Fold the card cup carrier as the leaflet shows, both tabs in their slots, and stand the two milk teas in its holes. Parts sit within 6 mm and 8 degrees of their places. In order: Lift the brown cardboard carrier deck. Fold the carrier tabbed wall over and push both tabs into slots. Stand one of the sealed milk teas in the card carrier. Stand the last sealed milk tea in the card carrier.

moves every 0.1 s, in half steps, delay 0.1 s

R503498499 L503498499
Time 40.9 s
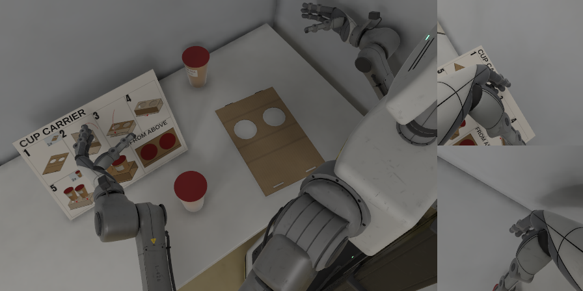C562 R564720479400501507507527596104t509490633i525612635m507613635r489613631e651764389 L433706368524507597595478478104t509510633i525388635m506387635r489387631e486721238

R503494499 L503492499
R504482501e499482502 L504480501e499484502
R504466501e500464500 L504464501e499466502
R504452501e499454502 L504450499e499454502
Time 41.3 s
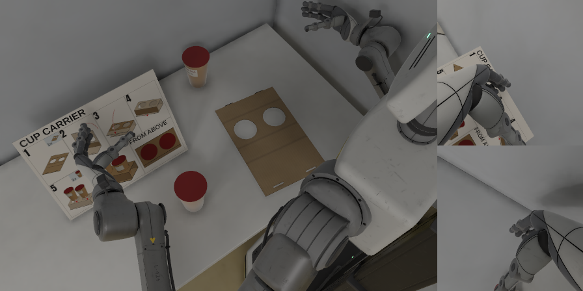C562 R564718479400501507507527596104t509490633i525612635m507613635r489613631e651763389 L432703368524507597595477478104t509510633i525388635m506387635r489387631e485719238

R503444499e497456508 L504444499e496450501
R503446499e498456506 L503446499e496452501
R503454499e499456502 L502452501e497454501
R502458501e500458500 L503456499e500458500
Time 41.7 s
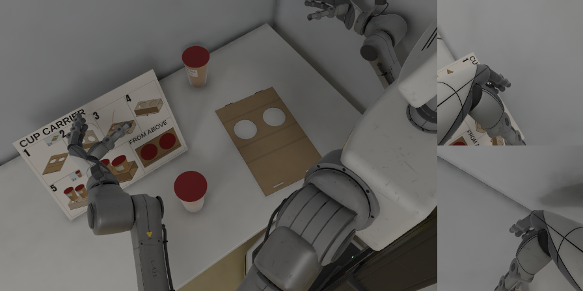C562 R564707479400501507507527596104t509490633i525612635m507613635r489613631e651753390 L432693368524507597595477478104t509510633i525388635m506387635r489387631e485709238

R504460499e499458497 L504458499e502460501
R504470499e501458490 L504470499e506466502
hold
L503496499
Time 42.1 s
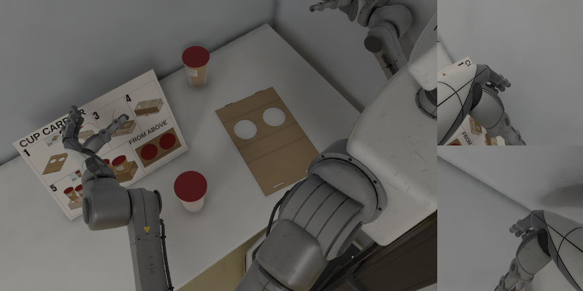C562 R564700479400501507507527596104t509490633i525612635m507613635r489613631e651744389 L433686368524507597595477478104t509510633i525388635m506387635r489387631e485701238

hold
R502496501
hold
B500501499
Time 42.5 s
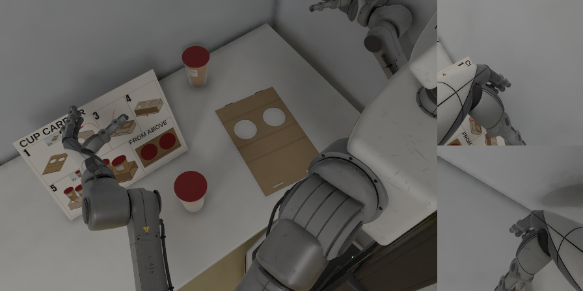C562 R564700479400501507507527596104t509490633i525612635m507613635r489613631e651743389 L432686367524507597595477478104t509510633i525388635m506387635r489387631e486700238

B498507493
B495518483
B493531471
B491542461
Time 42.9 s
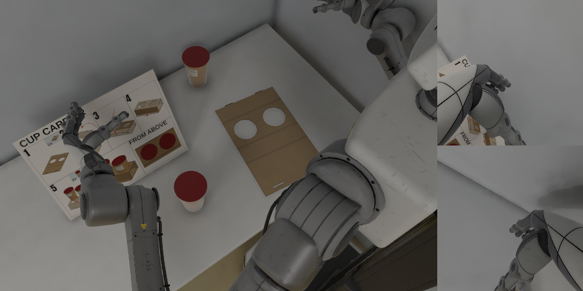C562 R567700477401501510510528596104t509490633i525612635m507613635r489613631e651743384 L432685370527508596594478475104t509510633i525388635m506387635r489387631e482700238

B489551452
L496500494 B487557446
B487561442
B487562442
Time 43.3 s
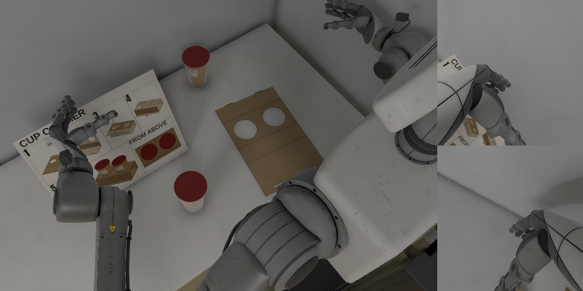C562 R575700459403501524524527593104t509490633i525612635m507613635r489613631e646743359 L426686373540507591590477462104t509510633i525388635m506387635r489387631e459700236

B488561443
B489556447
B490549454
B491539463
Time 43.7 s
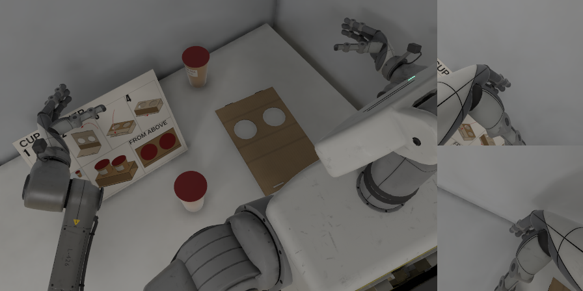C562 R581700440408501539538527588104t509490633i525612635m507613635r489613631e635743330 L420686379555507583582477448104t509510633i525388635m506387635r489387631e431700239

B493527473
B496515485
hold
hold
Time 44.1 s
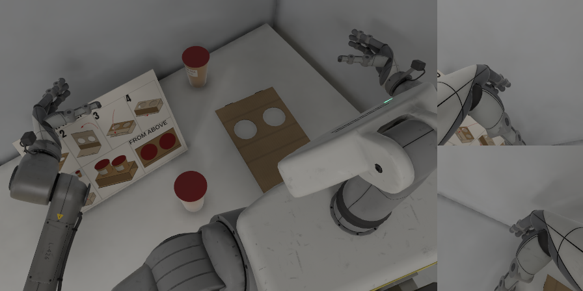C562 R584700432411501546544527586104t509490633i525612635m507613635r489613631e629743315 L419686381560507580579477443104t509510633i525388635m506387635r489387631e417701242

hold
hold
hold
hold
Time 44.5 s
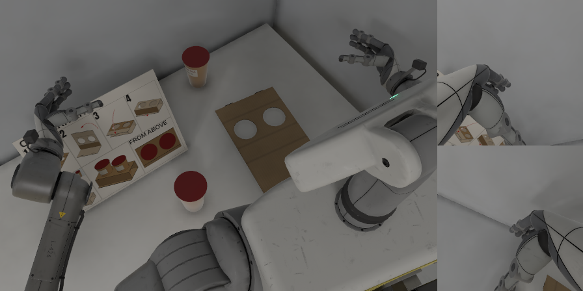C562 R584700433411501545544527586104t509490633i525612635m507613635r489613631e628743315 L419686382560507580579477443104t509510633i525388635m506387635r489387631e417700242

hold
hold
hold
hold
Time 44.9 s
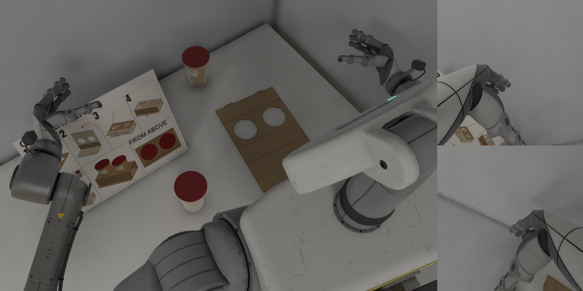C562 R584700433411501545544527586104t509490633i525612635m507613635r489613631e628743315 L419686382560507580579477443104t509510633i525388635m506387635r489387631e417700242

hold
Li499500500m500507500r500502500
Li496500500m499528494r499521500
Li493500500m499554474r499555485
Li493500500m500555451r500563458
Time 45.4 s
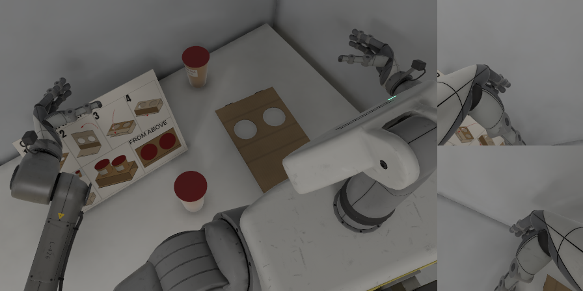C562 R584700433411501545544527586104t509490633i525612635m507613635r489613631e628743315 L419686382560507580579477443101t509510633i524387635m506398635r488393632e417700242

Lm501534457r501545444
Lm501511476r502516457
Lm501502492
Lm500501494r501500494
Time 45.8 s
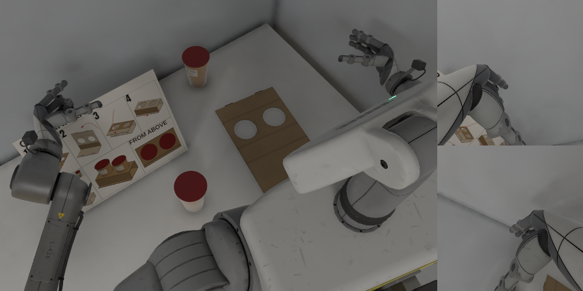C562 R584700433411501545544527586104t509490633i525612635m507613635r489613631e628743315 L419686382560507580579477443074t509510633i517388634m506452586r489457578e417700242

Lr500500498
Rt499491496i501502499m500487500r500491501
Rt498481492i502491503m500482501r500482503
Rt498479490i503481504m501484501r499482502
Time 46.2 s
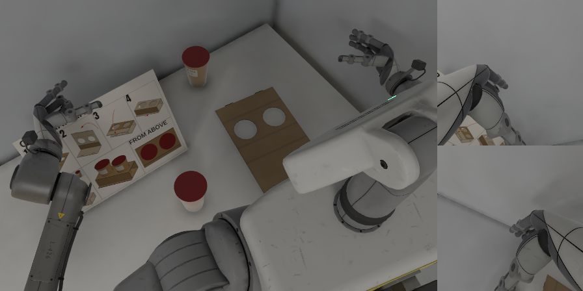C562 R584700433411501545544527586104t509489633i525612635m507610635r489611632e628743315 L419686382560507580579477443073t509510633i517388634m506453580r489457572e417700242

Ri505481504m501482499r498482501
Ri502481502m500482497r498482499
Ri499481500m499483496r499482498
Ri497482499m499483495r500483497
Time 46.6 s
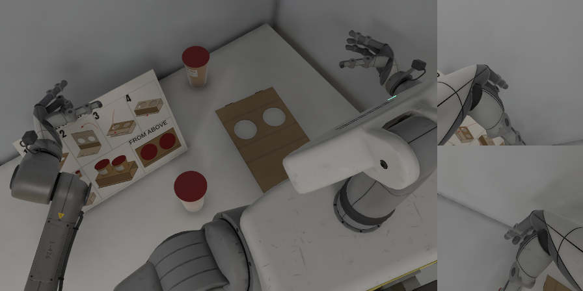C562 R584700433411501545544527586101t506469624i529588640m507585635r487587634e628743315 L419686382560507580579477443073t509510633i517388634m506453580r489457572e417700242

Ri498488499m499484494r501483495
Rm499485493r501484494
Ri500501500m499485492r501484493
Ri500501500m500486491r501485492
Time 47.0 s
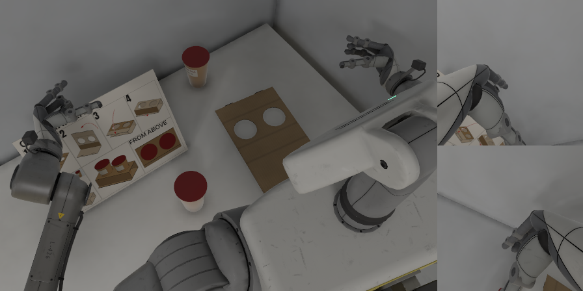C562 R584700433411501545544527586080t506469623i526566639m506564628r487564628e628743315 L419686382560507580579477443073t509510633i517388634m506453580r489457572e417700242

Ri500501500m500487491r501486491
Rm500488491r501487490
Rm499490493r501488490
Rm500492495r500491491
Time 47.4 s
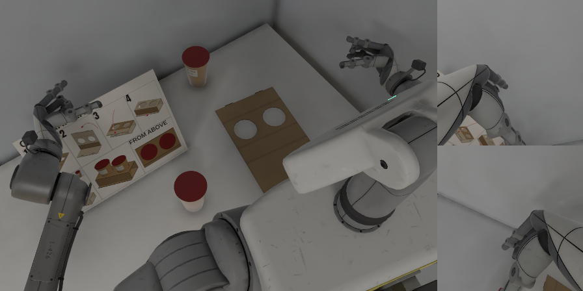C562 R584700433411501545544527586071t506469623i525563638m505547616r489546617e628743315 L419686382560507580579477443073t509510633i517388634m506453580r489457572e417700242

R505498498r500495493
hold
hold
hold
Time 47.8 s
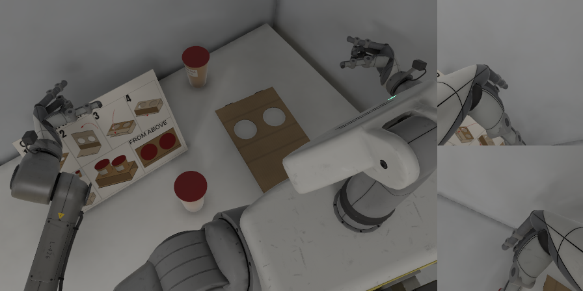C562 R584700433411501545544527586067t506469623i525563638m505539611r489537607e628743315 L419686382560507580579477443073t509510633i517388634m506453580r489457572e417700242

R480510514502488488500 Lt500497501i499504501
R455520533504476476500 Lt501494501i500509502
R431532548505464466500 Lt502491500i500512501
R412542552505456461500 L507500505t502490500i500512500
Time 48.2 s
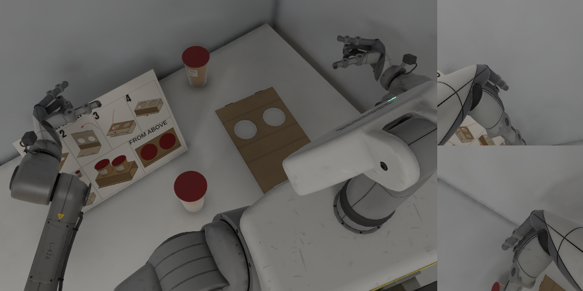C562 R577703437407511535537521591066t506469623i525563638m505539611r489537607e633742321 L419686381560507580579477443066t509506634i516394636m506453580r489457572e417700242

R401548546505452460500 L528502516498508499500t502490500i500510498
R400552538507452462500 L555506532496516499500t502490498i500510495
R400556527507452462500 L581510547496522499500t502490495i500510492
R398560520507452462500 L599514557494528498500t503490491i500510490
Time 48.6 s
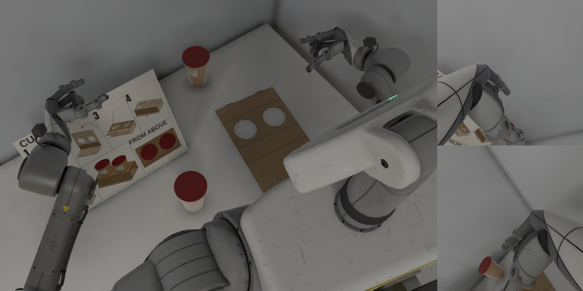C562 R556715445407536504508510599067t506469623i525563638m505539611r489537607e645733346 L427687387566508575574476438045t512492633i517410632m506453580r489457572e415700246

R399564512507450462500 L609514557494532500500t503490490i500504495
R401568506507448462500 L613514552492534504500t501496495i500504496
R405572499507446462500 L616514544491534507500t501497497e468476586
R409576494507444460500 L618514539490536509500
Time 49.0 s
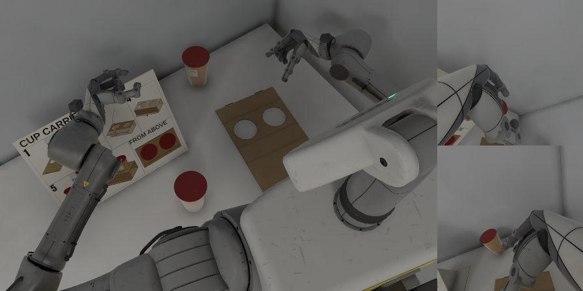C562 R535730446424560475474508596067t506469623i525563638m505539611r489537607e643723371 L450691398581511558559473424031t514482623i517418624m506453580r489457572e411701262

R420578492510442459500 L620516533492538512500
R433576492511442457500 L623518530493540514500t499500503i500502500
R450570498513444456500 L624522522495540520500t500494501i501508498m500500498r500499498
R465562505515444457500 L624524515497542522500t500499500i500500501m500499500r500500499
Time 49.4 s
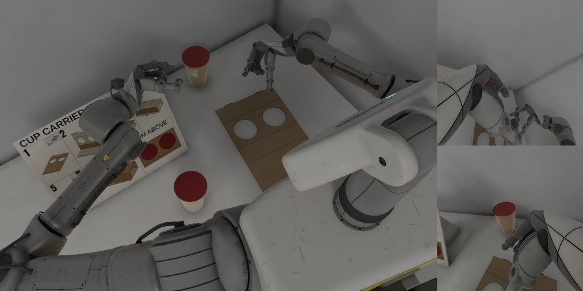C562 R521748445460579454440515579067t506469623i525564638m505539611r489537607e630712392 L476695404592521534539473412029t514482624i517420623m506453580r489457572e406697281

R485550518518446455500 L624530509497546527500t500495497i500503499m500500499r500500499
R502536530518448455500 L623534504498548531500t500502498i499495501m500500501r500500501
R515518541517458462500 L620542501502552537500r500500501
R518504540517468470500 L614550499507556541500
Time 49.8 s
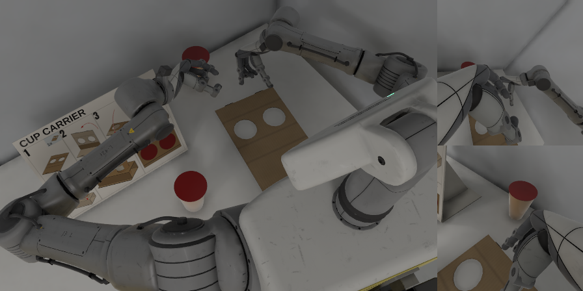C562 R520758449499590456422528557067t506469623i525564638m505539611r489537607e612701405 L498702405593537507516476404024t515478622i517422623m506453579r489457570e407692303

R514496526510482482500 L604558500511558542500
L592564502515556543500
L576566507519554543500
R501498496 L561568513524552540500e555468597
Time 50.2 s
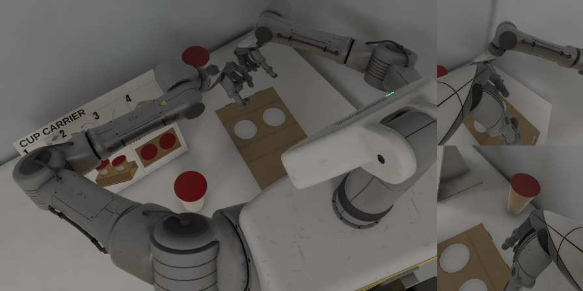C562 R523759455519591463419535547067t506469623i525564638m505539611r489537607e605695410 L521718405571565473478484404028t515480622i516419623m506453580r489457571e414685328

L547568523526550536500e559472588
L538570530529548533500
L533572539530546529500
L527574545533542526500
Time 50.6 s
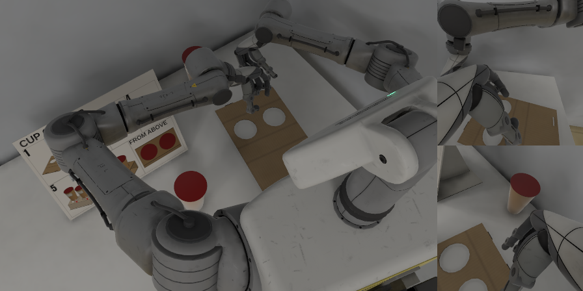C562 R523759455519591464419535547067t506469623i525564638m505539611r489537607e605695410 L530734410541585467447492415028t515480622i516419623m506453580r489457571e426680346

L521580550534540524500
L517586550535538523500
L513596549533534520500
L508604545531532519500e567532525
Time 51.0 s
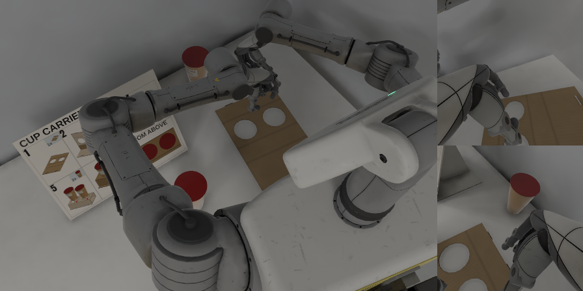C562 R523759455518591464419535547067t506469623i525564638m505539611r489537607e605695410 L533752422517596480425499434028t515480622i516419623m506453580r489457571e440682356

L501614534530528517500e564540516
L497616522526524515500
L494604506519518513500
L493580495514512509500
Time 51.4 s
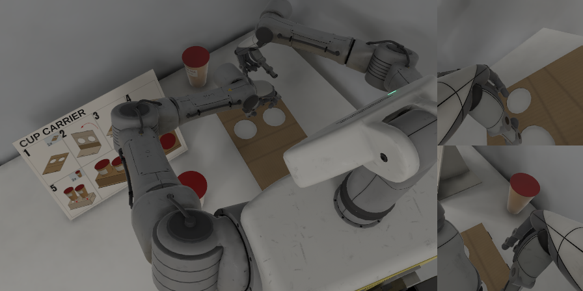C562 R523759455518591464419535547067t506469623i525564638m505539611r489537607e605695410 L533776429503600496413500450028t515480622i516419623m506453580r489457571e454690360

L494544494507506505500
L498514495
hold
hold
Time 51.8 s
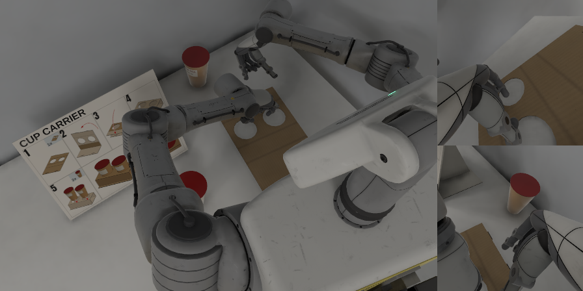C562 R523759455518591464419535547067t506469623i525564638m505539611r489537607e605695410 L532784429500600500411500454028t515480622i516419623m506453580r489457571e458695359

hold
hold
R498498495 L498496493
R496498494
L498496493
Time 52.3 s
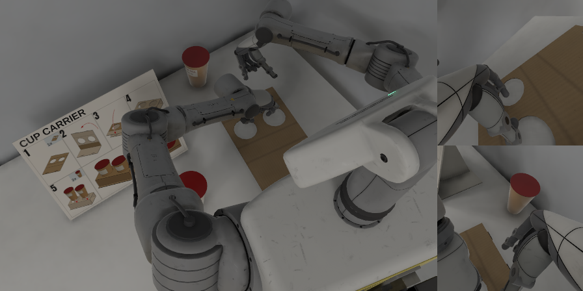C562 R523759455518591464419535547067t506469623i525564638m505539611r489537607e605695409 L532784429500600500411500454028t515480622i516419623m506453580r489457571e458695359

hold
hold
hold
R501494498 L501516498
R501490498 L501532498
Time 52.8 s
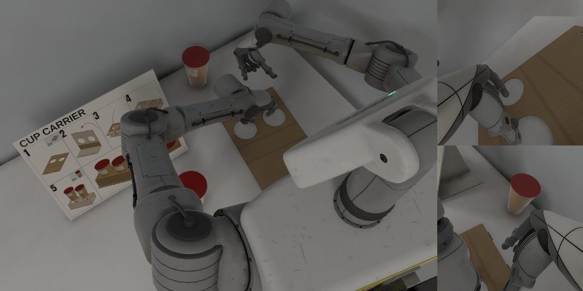C562 R523759455518591464419535547067t506469623i525565638m505539611r489537607e605695409 L532784429500600500411500454028t515480622i516419623m506453580r489457571e457695359

R501488498503500499500 L501534498502500501500
R499488497 L499524497
L499512496
R499496497
